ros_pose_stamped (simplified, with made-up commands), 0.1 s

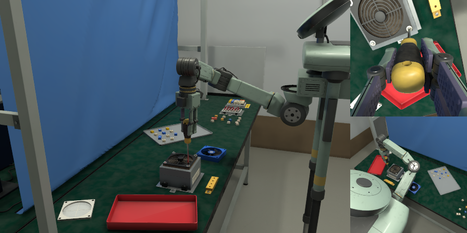R 619 322 265, 0 0 -100, -92 39 0, 30. Base. Camera 257 1463 712, 32 -89 -31, -94 -33 -2
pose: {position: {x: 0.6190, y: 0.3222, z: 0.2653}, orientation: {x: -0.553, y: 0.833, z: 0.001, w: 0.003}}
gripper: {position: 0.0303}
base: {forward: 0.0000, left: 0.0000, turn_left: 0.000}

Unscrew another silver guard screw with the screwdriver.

pose: {position: {x: 0.6190, y: 0.3221, z: 0.2663}, orientation: {x: -0.554, y: 0.833, z: 0.002, w: 0.001}}
gripper: {position: 0.0213}
base: {forward: 0.0002, left: -0.0001, turn_left: 0.000}
